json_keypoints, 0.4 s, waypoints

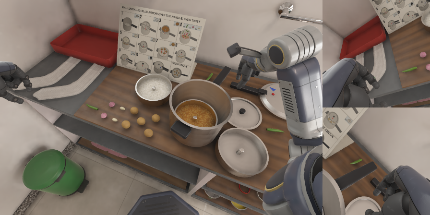R 456 -341 207, 0 0 -100, 94 -35 0, 16, tips 15 25 125, 15 69 126, 6 43 74, -10 41 66, -21 39 60. L 457 342 255, 0 0 -100, -97 26 0, 15, tips 15 -26 124, 15 -68 125, 7 -43 74, -10 -41 66, -22 -39 60. Base. Head -9 54. Camera 105 -11 604, 57 -9 -82, -15 -99 0
{"right": {"points": [456.7, -341.5, 327.4, 439.5, -335.2, 207.4, 473.2, -347.6, 207.3], "thumb": [15.2, 25.2, 124.6], "index": [15.0, 68.8, 125.6], "middle": [6.0, 43.4, 73.8], "ring": [-10.0, 40.7, 65.7], "little": [-21.0, 38.6, 59.7]}, "left": {"points": [457.2, 341.6, 375.2, 440.5, 346.4, 255.2, 474.0, 337.3, 255.2], "thumb": [15.2, -25.8, 124.4], "index": [15.2, -67.7, 125.2], "middle": [6.7, -43.4, 74.1], "ring": [-10.0, -40.6, 65.5], "little": [-21.6, -39.5, 59.6]}, "base": [0.0, 0.0, 0.000], "head": [-0.148, 0.951]}

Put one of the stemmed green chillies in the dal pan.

{"right": {"points": [456.7, -342.0, 326.6, 437.9, -335.1, 206.7, 474.8, -348.7, 206.5], "thumb": [15.2, 21.2, 125.6], "index": [15.0, 73.8, 126.6], "middle": [6.0, 43.4, 78.8], "ring": [-10.0, 40.8, 65.3], "little": [-21.4, 38.8, 59.0]}, "left": {"points": [457.3, 341.6, 375.0, 440.6, 346.5, 255.1, 474.1, 337.4, 255.0], "thumb": [15.3, -25.9, 124.4], "index": [15.4, -67.5, 125.0], "middle": [6.6, -43.5, 74.3], "ring": [-10.1, -40.7, 64.7], "little": [-21.4, -39.5, 59.8]}, "head": [-0.146, 0.951]}
